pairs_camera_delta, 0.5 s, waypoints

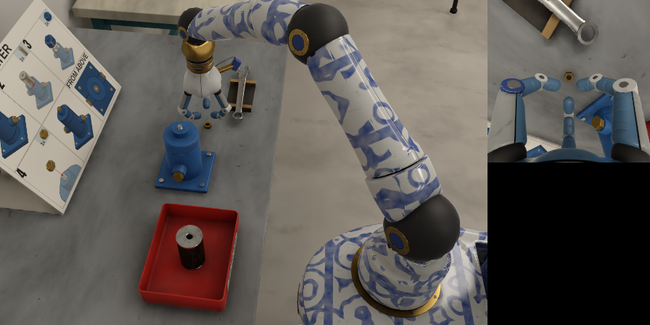R -92 -119 1175, 3 64 77, 2 77 -64, 28, tips 0 -22 133, 19 11 133, -19 11 132. Base. Camera 861, 0 -65 -76

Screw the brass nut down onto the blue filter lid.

position x=+0 y=+28 z=+32 rotation rx=+0.6 ry=-0.1 rz=+0.8 thumb thumb_x=+0 thumb_y=+0 thumb_z=+0 index index_x=+0 index_y=+0 index_z=+0 middle middle_x=+0 middle_y=+0 middle_z=+0
